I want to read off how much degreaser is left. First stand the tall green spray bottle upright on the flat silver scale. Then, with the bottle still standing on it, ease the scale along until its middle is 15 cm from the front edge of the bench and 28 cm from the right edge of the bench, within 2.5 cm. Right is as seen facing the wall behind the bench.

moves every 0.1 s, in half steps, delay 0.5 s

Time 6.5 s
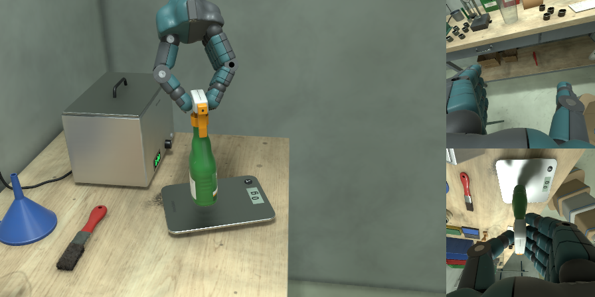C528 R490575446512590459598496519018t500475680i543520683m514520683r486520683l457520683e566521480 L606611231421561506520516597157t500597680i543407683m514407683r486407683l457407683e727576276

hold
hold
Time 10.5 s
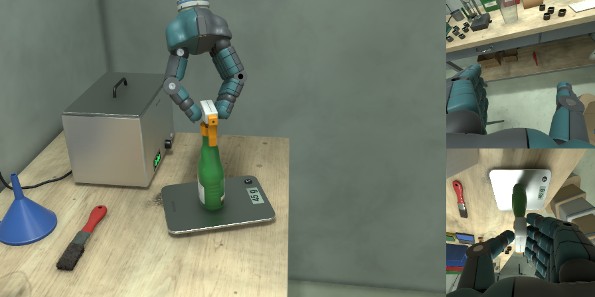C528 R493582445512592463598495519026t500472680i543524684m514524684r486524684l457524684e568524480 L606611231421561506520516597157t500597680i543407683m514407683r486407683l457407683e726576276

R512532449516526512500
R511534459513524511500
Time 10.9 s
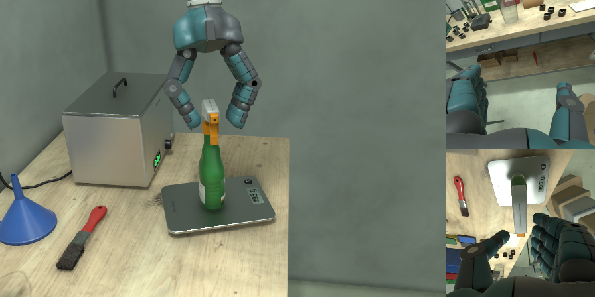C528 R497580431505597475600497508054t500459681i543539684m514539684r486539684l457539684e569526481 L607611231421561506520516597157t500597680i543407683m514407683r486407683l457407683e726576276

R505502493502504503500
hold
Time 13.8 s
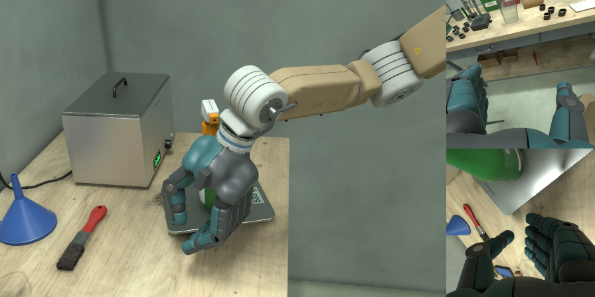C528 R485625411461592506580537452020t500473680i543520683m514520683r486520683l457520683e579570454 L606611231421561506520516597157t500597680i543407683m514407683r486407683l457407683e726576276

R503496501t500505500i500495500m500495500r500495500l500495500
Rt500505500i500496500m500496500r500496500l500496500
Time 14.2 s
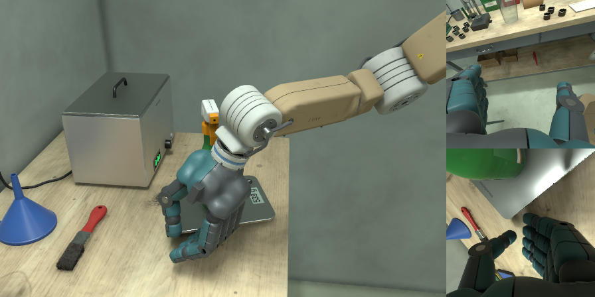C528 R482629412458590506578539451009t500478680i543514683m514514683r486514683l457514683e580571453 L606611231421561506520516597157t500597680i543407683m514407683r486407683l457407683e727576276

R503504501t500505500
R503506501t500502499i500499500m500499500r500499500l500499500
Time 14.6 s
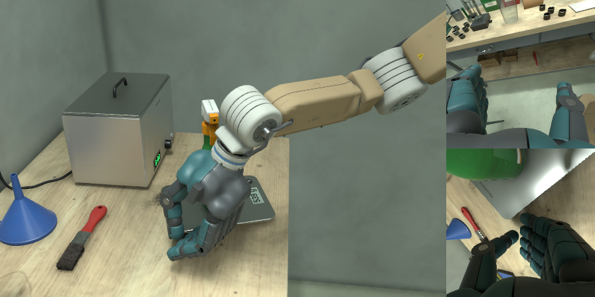C528 R482629412458591506578539451000t500483680i543508683m514508683r486508683l457508683e580571453 L606611231421561506520516597157t500597680i543407683m514407683r486407683l457407683e726576276

R503504501t500516492i500493497m500493497r500493497l500493497
R503504501t500511495i500496498m500496498r500496498l500496498
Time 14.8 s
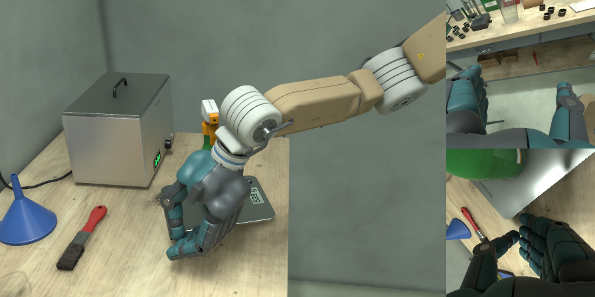C528 R482629412458591506578539451000t500486680i543508683m514508683r486508683l457508683e580571453 L606611231421561506520516597157t500597680i543407683m514407683r486407683l457407683e726576276

R503504501t500505498i500498499m500498499r500498499l500498499
R503504501t500499500i500501500m500501500r500501500l500501500
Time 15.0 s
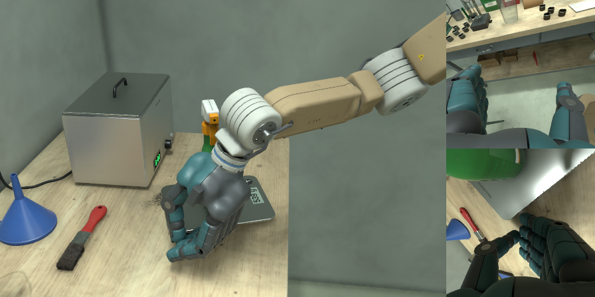C528 R482630412458591506578539451000t500487680i543507683m514507683r486507683l457507683e580572452 L606611231421561506520516597157t500597680i543407683m514407683r486407683l457407683e726576276

R503496501t500499500m500502500r500502500
Rt500499500
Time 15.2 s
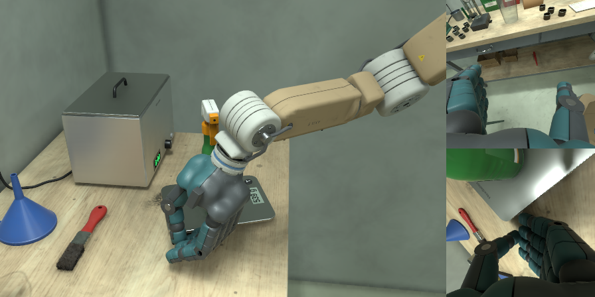C528 R482632411458591506578539451000t500490679i543505683m514506683r486506683l457505683e581572452 L606611231421561506520516597157t500597680i543407683m514407683r486407683l457407683e726576276

hold
hold
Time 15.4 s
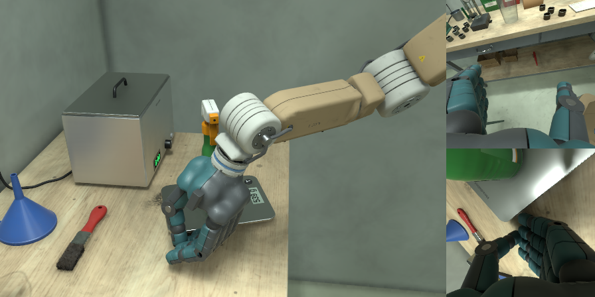C528 R482632412458591506578539451000t500490679i543505683m514505683r486505683l457505683e581572452 L606611231421561506520516597157t500597680i543407683m514407683r486407683l457407683e726576276

hold
Rt500501500m500499500r500499500
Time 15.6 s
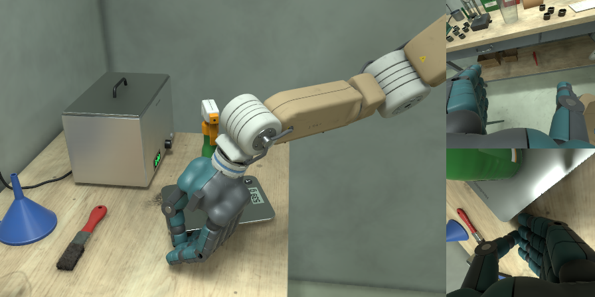C528 R482632412458590506578540451000t500488679i543505683m514505683r486505683l457505683e581572451 L607611231421561506520516597157t500597680i543407683m514407683r486407683l457407683e726576276

R503496505
R509496511
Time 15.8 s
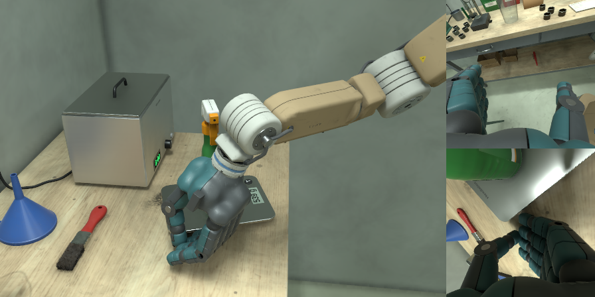C528 R482632411458591506578539451000t500488679i543507683m514507683r486507683l457507683e581572452 L606611231421561506520516597157t500597680i543407683m514407683r486407683l457407683e726576276

R515496519
R518496527
R516496537i500498500l500499500
R515498547i500498500m500498500r500498500l500498500
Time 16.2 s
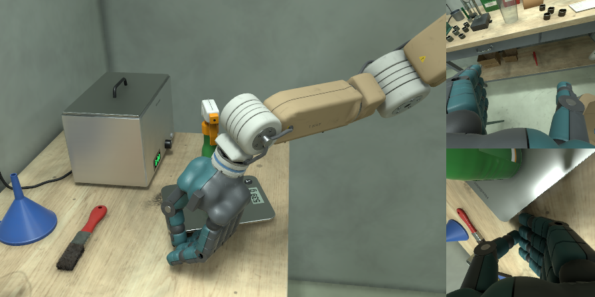C528 R483632411458591506578539451000t500488679i543506683m514506683r486506683l457506683e581572452 L606611231421561506520516597157t500597680i543407683m514407683r486407683l457407683e726576276

R513498550
R511498547
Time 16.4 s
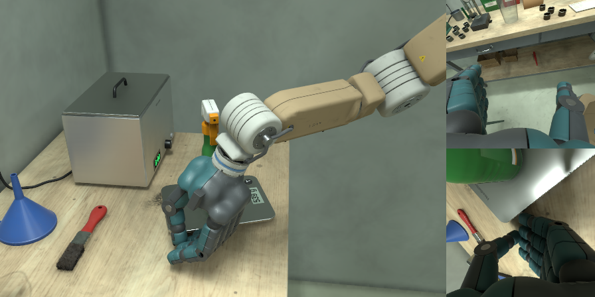C528 R483632413458591506578539451000t500488679i543506683m514506683r486506683l457506683e582572454 L606611231421561506520516597157t500597680i543407683m514407683r486407683l457407683e726576276

R512500549
R513498548
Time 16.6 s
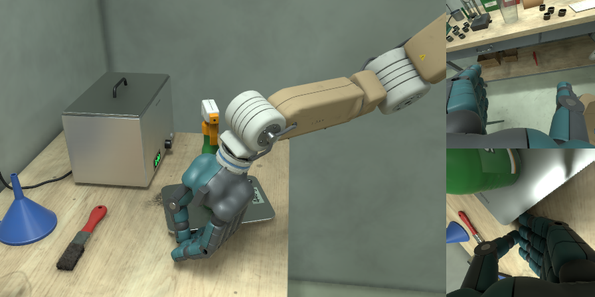C528 R485632415458590505578539450000t500488679i543507683m514507683r486507683l457507683e583571458 L607611231421561506520516597157t500597680i543407683m514407683r486407683l457407683e727576276

R512498546
R510498538
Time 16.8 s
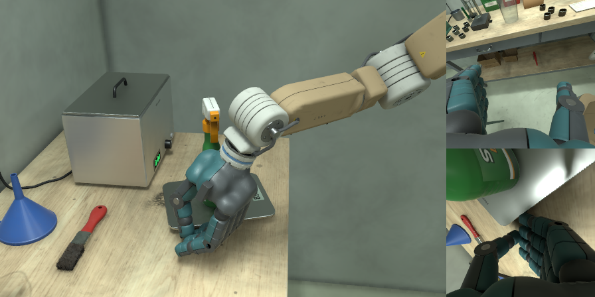C528 R486632419458590505577539450000t500488680i543507684m514507684r486507684l457507684e584570462 L607611231421561506520516597157t500597680i543407683m514407683r486407683l457407683e727576276

R507498524
R504498519
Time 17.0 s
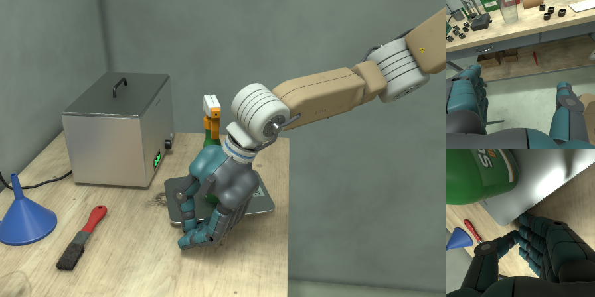C528 R487632423458590505577539450000t500488680i543507684m514507684r486507684l457507684e586568466 L607611231421561506520516597157t500597680i543407683m514407683r486407683l457407683e727576276

R502498512
hold
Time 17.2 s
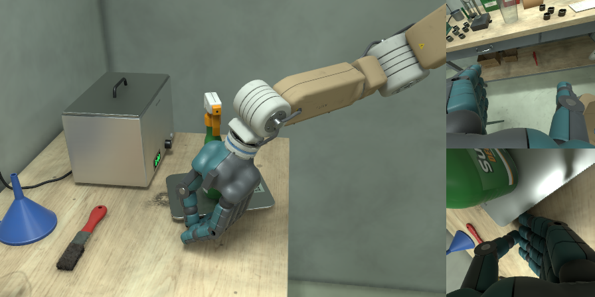C528 R488632427458590505577539450000t500488680i543506684m514506684r486506684l457506684e587567469 L606611231421561506520516597157t500597680i543407683m514407683r486407683l457407683e727576276

hold
hold
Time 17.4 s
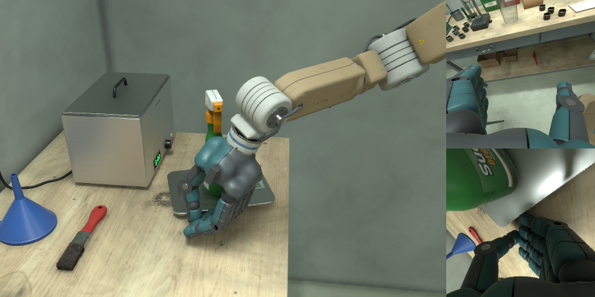C528 R489632430458590505577539450000t500488680i543506684m514506684r486506684l457506684e587566471 L607611231421561506520516597157t500597680i543407683m514407683r486407683l457407683e726576276

hold
hold
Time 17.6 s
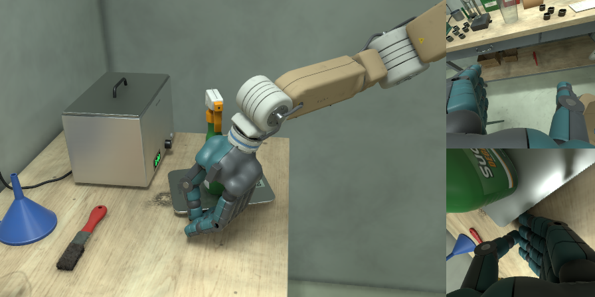C528 R489632430458590505577539450000t500488680i543506684m514506684r486506684l457506684e587566471 L606611231421561506520516597157t500597680i543407683m514407683r486407683l457407683e726576276

hold
hold
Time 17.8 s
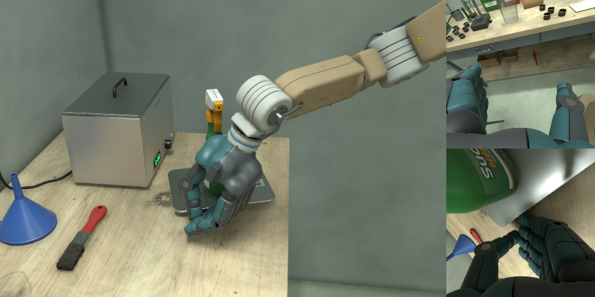C528 R489632431458591505577539450000t500488680i543506684m514506684r486506684l457506684e587566472 L606611231421561506520516597157t500597680i543407683m514407683r486407683l457407683e726576276

hold
hold
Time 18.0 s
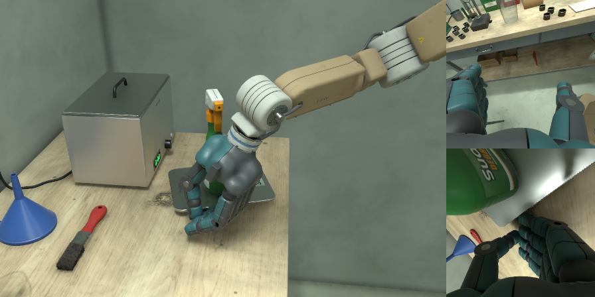C528 R489632431458591506578539450000t500488680i543506684m514506684r486506684l457506684e587566472 L606611231421561506520516597157t500597680i543407683m514407683r486407683l457407683e726576276

Ri500500499m500500499r500500499l500500499
hold
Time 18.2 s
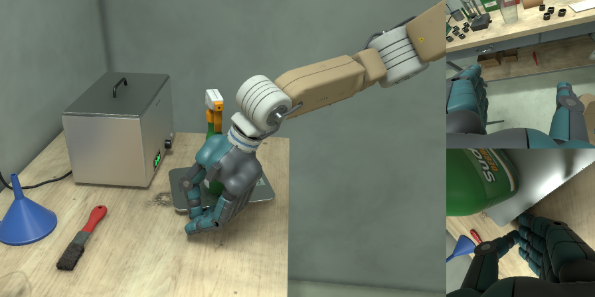C528 R489632432458591506578539450000t500488680i543506684m514506684r486506684l457506684e587566471 L606611231421561506520516597157t500597680i543407683m514407683r486407683l457407683e726576276

hold
R501492490i500501500m500501500r500501500l500501500
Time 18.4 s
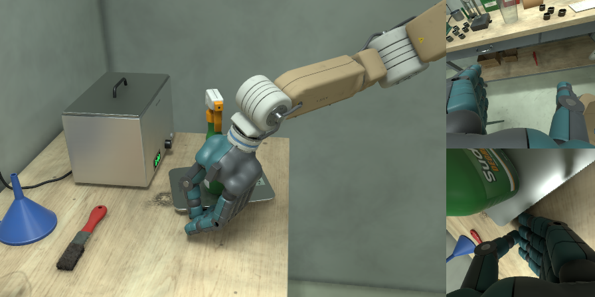C528 R489632432458591506578539450000t500488680i543506684m514506684r486506684l457506684e587566471 L606611231421561506520516597157t500597680i543407683m514407683r486407683l457407683e726576276

R498484480499500503500t500488502i500514502m500514502r500514502l500514502
R497470470500502504500t500471503i500534503m500531503r500531503l500534503
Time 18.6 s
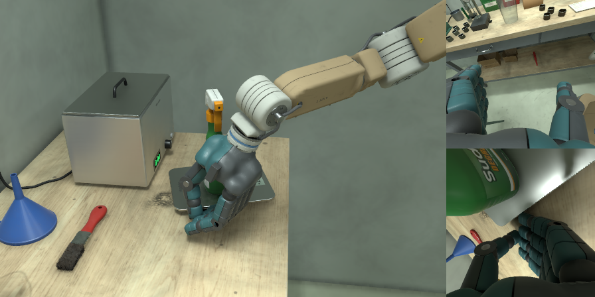C528 R489632432458591506578539450000t500488680i543506684m514506684r486506684l457506684e587566471 L606611231421561506520516597157t500597680i543407683m514407683r486407683l457407683e726576276

R495456464502502503500t500456501i500538501m500544500r500544500l500538501
R492440458i500536499l500536499
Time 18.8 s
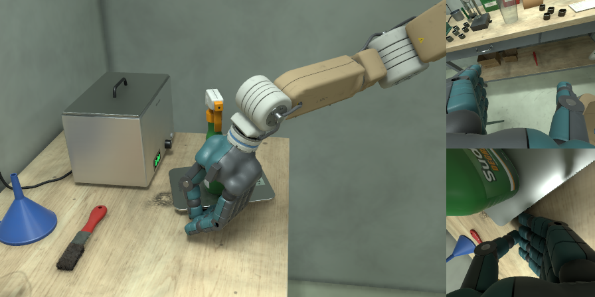C528 R489632432458591506578539450000t500488680i543506683m514506683r486506683l457506683e587566471 L606611231421561506520516597157t500597680i543407683m514407683r486407683l457407683e726576276

R492428458501500502500t500473498i500522498l500522498
R493422460m500511498r500511498
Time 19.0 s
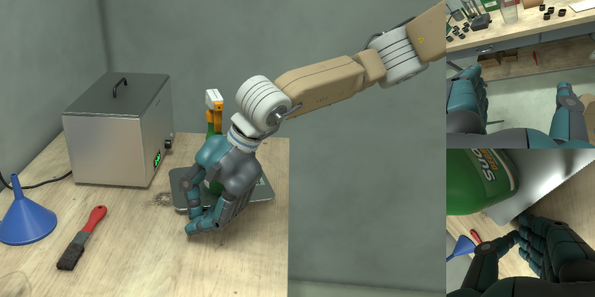C528 R489631430458591506578539450000t500488680i543507683m514507683r486507683l457507683e587566470 L606611231421561506520516597157t500597680i543407683m514407683r486407683l457407683e726576276

R494422465m500505499r500505499
R495430471
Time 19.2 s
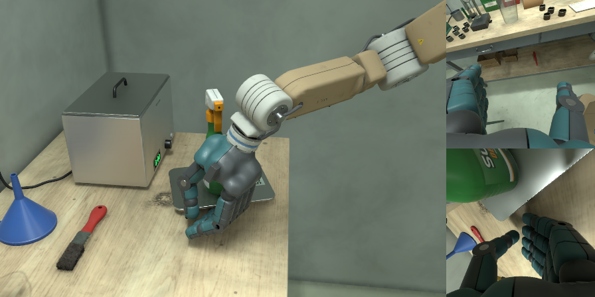C528 R488628427457590506577540450027t500474682i543527686m514527686r486527686l457527686e585566468 L606611231421561506520516597157t500597680i543407683m514407683r486407683l457407683e726576276

R495440475499500503500
R497458483
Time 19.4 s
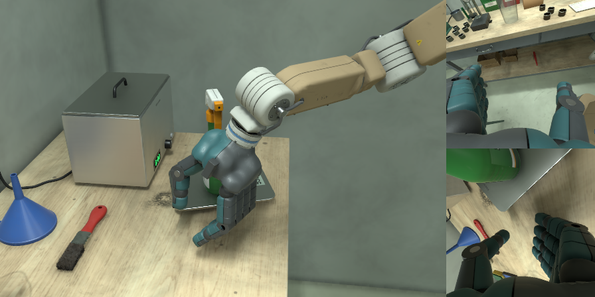C528 R487622422456590507576541450071t500452682i543549685m514549685r486549685l457549685e582565466 L606611231421561506520516597157t500597680i543407683m514407683r486407683l457407683e726576276

R501474490
R502486496
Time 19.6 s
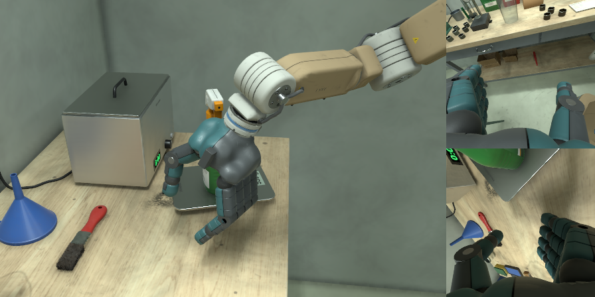C528 R486614418456589507576542450085t500444681i543555684m514555684r486555684l457555684e579563465 L606611231421561506520516597157t500597680i543407683m514407683r486407683l457407683e726576276

hold
hold
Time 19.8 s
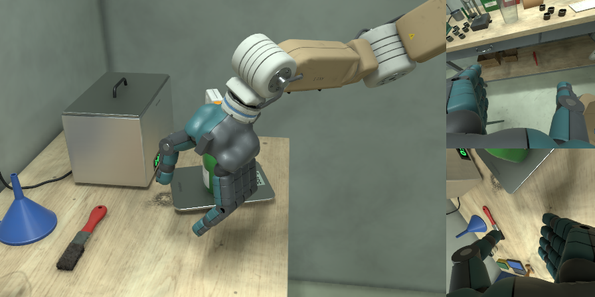C528 R485607415455589507576542450089t500442681i543556684m514556684r486556684l457556684e576561464 L606611231421561506520516597157t500597680i543407683m514407683r486407683l457407683e726576276

hold
hold
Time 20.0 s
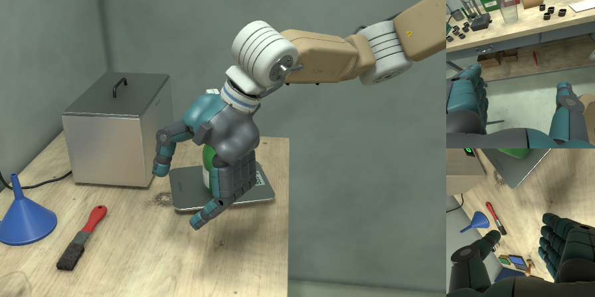C528 R485603413455589507576542450089t500441681i543556684m514556684r486556684l457556684e575561463 L606611231421561506520516597157t500597680i543407683m514407683r486407683l457407683e726576276

hold
hold
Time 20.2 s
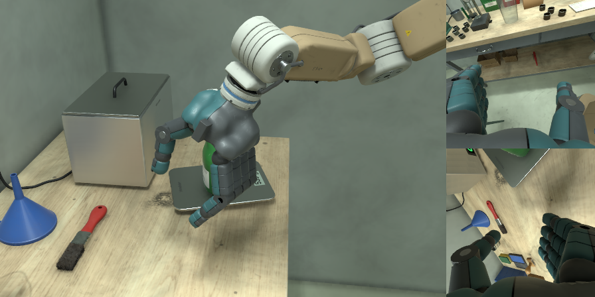C528 R485602413455589506576542450089t500441681i543556684m514556684r486556684l457556684e575560463 L606611231421561506520516597157t500597680i543407683m514407683r486407683l457407683e726576276

R503496501
hold
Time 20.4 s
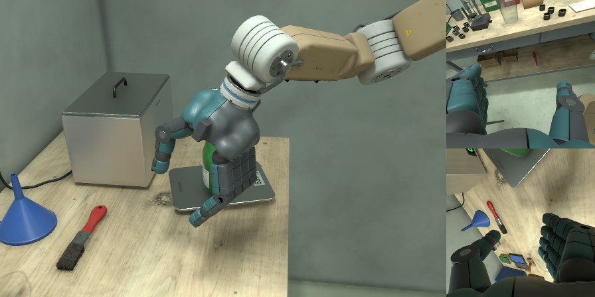C528 R485602413455589506576542450089t500441681i543556684m514556684r486556684l457556684e575560463 L606611231421561506520516597157t500597680i543407683m514407683r486407683l457407683e726576276

hold
hold
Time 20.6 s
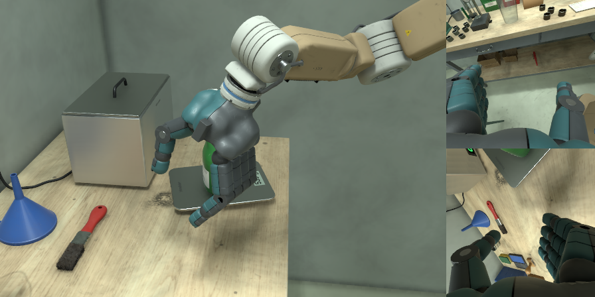C528 R485602413455589506576542450089t500441681i543556684m514556684r486556684l457556684e575561463 L606611231421561506520516597157t500597680i543407683m514407683r486407683l457407683e726576276

hold
hold
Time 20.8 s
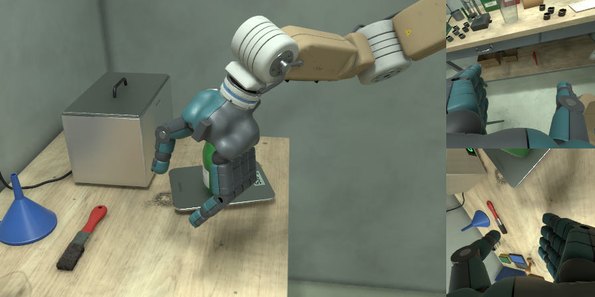C528 R485602413455589506576542450089t500441681i543556684m514556684r486556684l457556684e575561463 L606611231421561506520516597157t500597680i543407683m514407683r486407683l457407683e726576276

hold
hold
